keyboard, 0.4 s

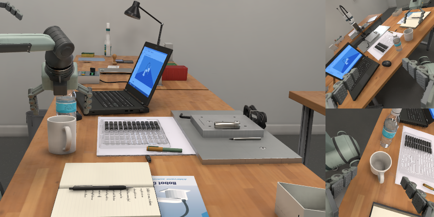R -261 279 1128, -12 80 59, 98 -1 22, 116. L -537 72 1563, 82 53 -22, -41 27 -87, 116. Camera 1170, 1 23 97, 100 -3 0

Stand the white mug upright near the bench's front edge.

R> d3 r24 s15 k1
